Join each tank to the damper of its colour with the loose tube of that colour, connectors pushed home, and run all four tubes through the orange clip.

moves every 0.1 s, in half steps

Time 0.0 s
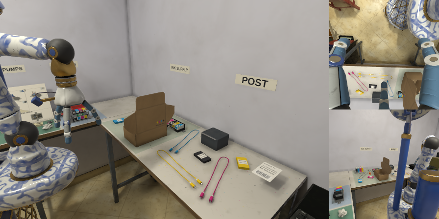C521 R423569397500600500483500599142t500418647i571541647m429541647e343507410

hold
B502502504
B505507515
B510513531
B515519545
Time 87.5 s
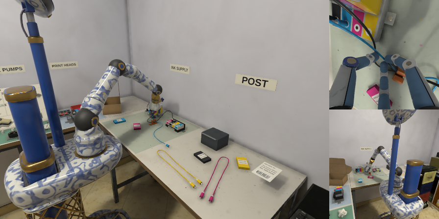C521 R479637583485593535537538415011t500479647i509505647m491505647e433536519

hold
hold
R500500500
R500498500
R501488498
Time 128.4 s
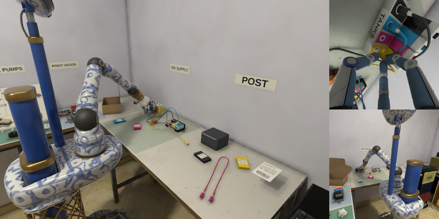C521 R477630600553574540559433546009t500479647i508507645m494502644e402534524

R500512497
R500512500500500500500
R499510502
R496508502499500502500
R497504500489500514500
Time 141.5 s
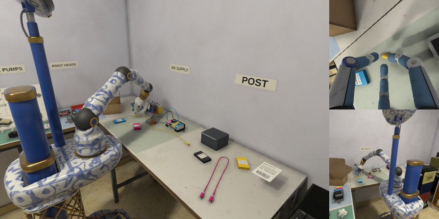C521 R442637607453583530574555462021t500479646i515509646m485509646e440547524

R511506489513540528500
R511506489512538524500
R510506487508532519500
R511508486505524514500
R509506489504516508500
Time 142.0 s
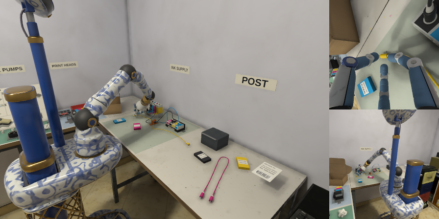C521 R444639605452571551550570449021t500479646i515509646m485509646e448543516

hold
R500500500
hold
hold
R500502503500490500500
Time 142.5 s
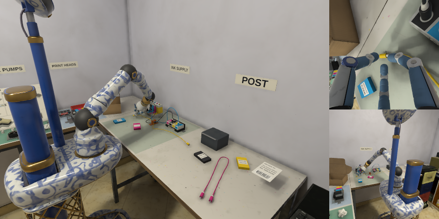C521 R444639605451571551549571449021t500479646i515509646m485509646e449542515

R498504506500480500500
R495504509498472499500
R495504509498470499500
R497506510500468500500
R497506510500468500500
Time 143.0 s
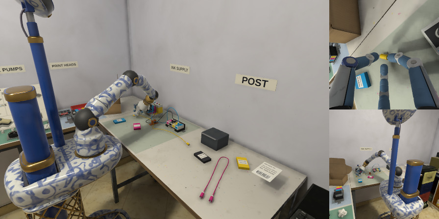C521 R443640607440571536561570463021t500479646i515509646m485509646e450552521

R497506510498468499500
R495506509498468499500
R495510509500474500500
R497516508500484500500
R498518503500492500500
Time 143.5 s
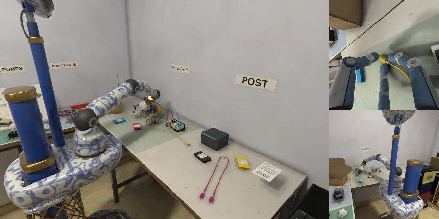C521 R442643608434572521568569477021t500479646i515509646m485509646e450566528

R499518502
R500514500i501500501
R500510500500500500500i502503502m500503502
R497508500i502507503m500507503
Ri503511504m500511503
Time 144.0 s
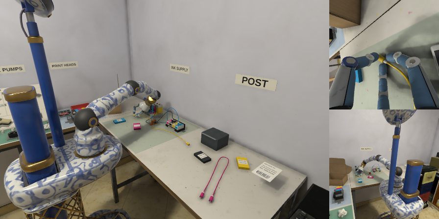C521 R443644608434572521569569478019t500479646i514505646m486505646e450568529

Ri504514505m500515504
Ri496508503m506509503
Ri479493489m522494488
Ri478492487
Ri484496490m514496491
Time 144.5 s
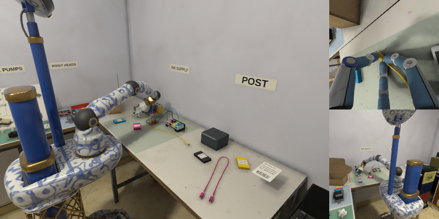C521 R443645608434572521569569478009t500479646i509502644m492502644e450568529

Ri486501493m513501493
Rm513502494
Ri487502494
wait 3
R498484499497498490500
R494466498494494478500
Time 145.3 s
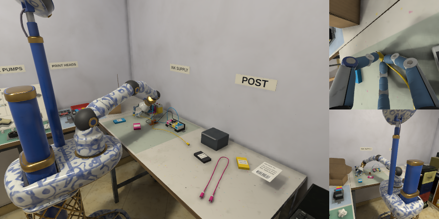C521 R442644608435574520570568478010t500479646i509504644m492504644e449566529

R495458496491490465500
R499464492490488457500
R505470491493488451500
R509472489494488449500
R510476487495486451500
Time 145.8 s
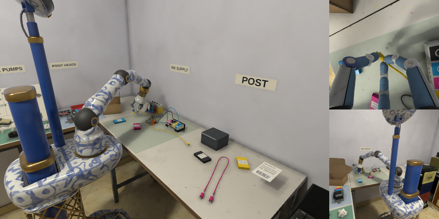C521 R444636606467594509592534483011t500479646i509505644m492505644e434551529

R511482486498484450500
R513484487500482452500
R513486487503482451500
R514488488504480452500
R514490488506478454500
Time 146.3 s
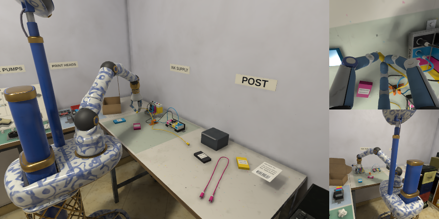C521 R448632602509599508600491499011t500479646i509505644m492505644e418539527

R517492488507476455500
R520494488509476456500
R521494489510474457500
R524494488509470459500
R529496489508468461500
